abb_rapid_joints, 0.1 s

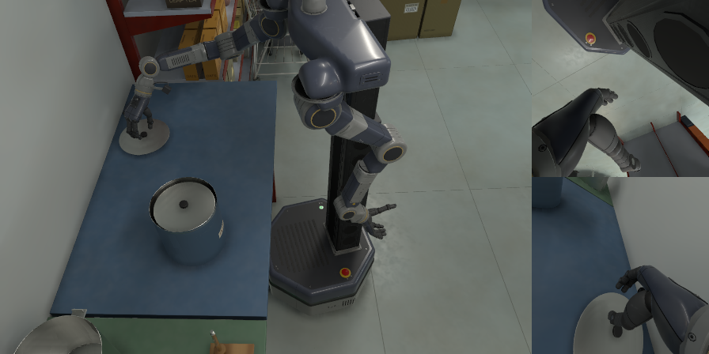R joints 45 54 -67 63 71 -59 -39, 607 -231 917, 3 2 -100, 74 68 3, 46, tips 15 16 124, 23 77 126, 6 77 126, -10 40 66, -22 39 60. L joints 0 -42 0 60 0 -59 0, -209 193 646, -98 -1 -19, -19 0 98, 96, tips 15 21 118, 21 -115 119, 4 -115 120, -13 -116 117, -28 -113 96. Torso joints 665. Base. Camera 342 1041 2051, -8 -63 -77, -97 21 -7
T_ROB_R: MoveAbsJ [45.1,53.8,-66.9,63.5,71.0,-58.8,-38.5], vmax, fine, tool0;
T_ROB_R: g_MoveTo 45.5;
T_ROB_R: Set_thumb [15.1,16.4,124.4];
T_ROB_R: Set_index [23.4,76.6,125.8];
T_ROB_R: Set_middle [6.2,77.2,125.9];
T_ROB_R: Set_ring [-10.3,39.8,65.8];
T_ROB_R: Set_little [-21.7,38.6,59.7];
T_ROB_L: MoveAbsJ [0.3,-42.4,0.0,59.6,0.0,-59.2,0.0], vmax, fine, tool0;
T_ROB_L: g_MoveTo 96.0;
T_ROB_L: Set_thumb [14.9,21.2,118.1];
T_ROB_L: Set_index [20.9,-114.9,119.4];
T_ROB_L: Set_middle [4.0,-114.9,120.0];
T_ROB_L: Set_ring [-12.6,-115.5,116.7];
T_ROB_L: Set_little [-28.0,-112.7,96.2];
Set_torso [665.3];
Set_base [0.0,0.0,0.0];

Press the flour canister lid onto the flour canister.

T_ROB_R: MoveAbsJ [45.3,54.8,-65.4,54.9,74.5,-56.7,-44.9], vmax, fine, tool0;
T_ROB_R: g_MoveTo 45.2;
T_ROB_R: Set_thumb [15.2,16.5,124.4];
T_ROB_R: Set_index [23.4,76.3,125.7];
T_ROB_R: Set_middle [6.3,77.3,125.9];
T_ROB_R: Set_ring [-10.3,39.8,65.7];
T_ROB_R: Set_little [-21.4,38.6,59.8];
T_ROB_L: MoveAbsJ [0.3,-42.5,0.0,59.9,0.0,-59.4,0.0], vmax, fine, tool0;
T_ROB_L: Set_thumb [14.9,21.4,118.0];
T_ROB_L: Set_middle [4.0,-115.6,120.8];
T_ROB_L: Set_ring [-12.6,-115.2,116.5];
Set_torso [664.4];
Set_base [0.0,-0.1,0.0];
